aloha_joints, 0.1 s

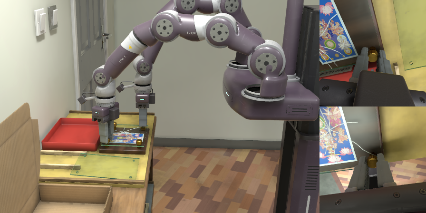R joints -16 33 42 78 0 27 -165, 448 -79 63, -1 0 -100, 2 -100 0, 20. L joints -12 60 16 60 0 44 165, 562 85 62, -1 0 -100, 45 89 0, 20. Torso joints 749. Base. Camera 338 1366 613, 3 -95 -32, -100 -4 1
[-0.206, 1.046, 0.274, 1.055, -0.001, 0.771, 2.877, 0.21, -0.279, 0.582, 0.725, 1.366, -0.007, 0.476, -2.877, 0.21, 0.749, 0.000, 0.000, 0.000]

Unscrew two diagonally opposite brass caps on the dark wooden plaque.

[-0.206, 1.051, 0.271, 1.050, -0.002, 0.779, 2.893, 0.00, -0.278, 0.583, 0.724, 1.365, 0.007, 0.476, -2.906, 0.00, 0.749, 0.000, 0.000, 0.000]
